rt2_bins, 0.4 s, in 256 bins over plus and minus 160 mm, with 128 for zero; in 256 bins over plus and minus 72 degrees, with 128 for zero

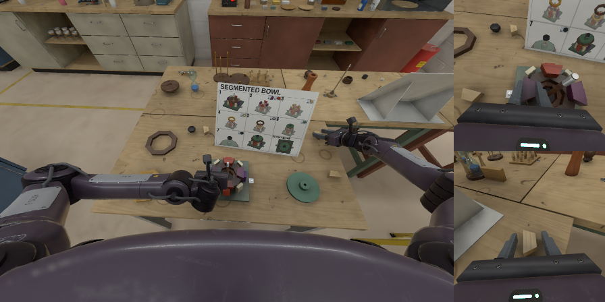R 653 -494 28, 74 36 -56, 44 -90 0, 51. L 402 47 89, 72 -4 -70, -6 -100 0, 26. Base. Head 0 56. Camera 126 -2 642, 56 0 -83, 0 -100 0

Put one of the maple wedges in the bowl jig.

0 128 128 127 128 128 128 255 128 128 128 128 128 128 172 128 128 128 128 128
